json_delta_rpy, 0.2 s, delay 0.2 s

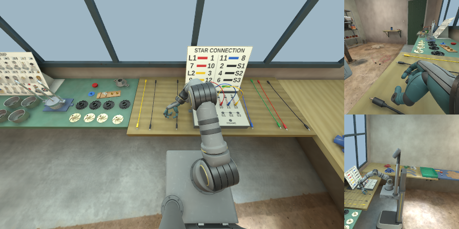R 381 165 37, -72 3 -69, 4 100 0, 13, tips 14 21 90, 14 57 91, 5 37 62. Base. Head 0 57. Camera 10 159 664, 54 0 -84, 0 -100 0

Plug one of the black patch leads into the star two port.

{"arm": {"position": {"x": -8.8, "y": -16.8, "z": -5.3}, "rotation": {"roll": 0.0, "pitch": -0.5, "yaw": 0.5}, "grip": 0.20}}
